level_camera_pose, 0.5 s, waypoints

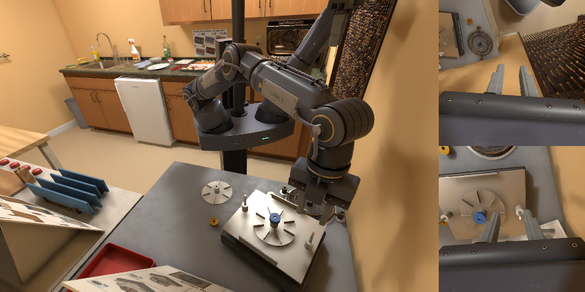R 180 380 282, 0 100 0, 77 0 -64, 38. L 314 86 616, 0 100 0, 64 0 77, 24. Base. Camera 539, -3 56 83, 100 6 0
R545595321500600500577500436038 L578522404500600500564500577024 B500500500

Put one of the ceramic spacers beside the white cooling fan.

R545595314500600500577499436038
